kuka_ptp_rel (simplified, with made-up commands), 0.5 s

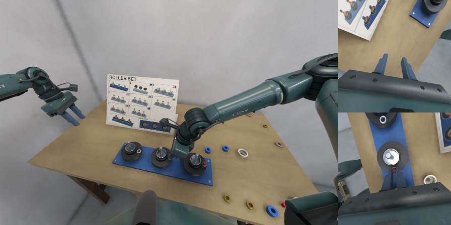R joints 108 36 -122 126 -97 46 22, 367 -63 76, 12 32 -94, 93 -37 0, 10. L joints 101 47 -106 62 -64 84 -83, 563 336 146, -3 -27 -96, -100 9 0, 38. Torso joints 331. Base. Camera 115 -14 492, 78 -12 -61, -16 -99 0

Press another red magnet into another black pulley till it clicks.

R: PTP_REL {A1 -1.63, A2 -0.58, A3 -0.59, A4 -0.63, A5 -2.16, A6 -0.68, A7 0.92}
R: GRIP(0.0)
L: PTP_REL {A1 -0.08, A2 -0.12, A3 0.01, A4 -0.26, A5 0.04, A6 0.04, A7 -0.13}
